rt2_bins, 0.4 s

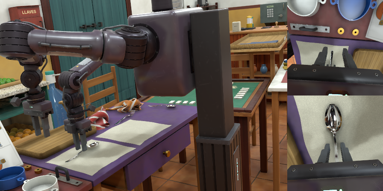R 450 61 829, 0 0 -100, -99 14 0, 28. L 482 222 951, 0 0 -100, 99 -15 0, 40. Base. Camera -419 1076 1341, 46 -85 -24, -89 -45 -11

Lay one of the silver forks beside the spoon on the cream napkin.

0 131 98 157 128 128 130 191 128 128 128 128 128 128 163 128 128 128
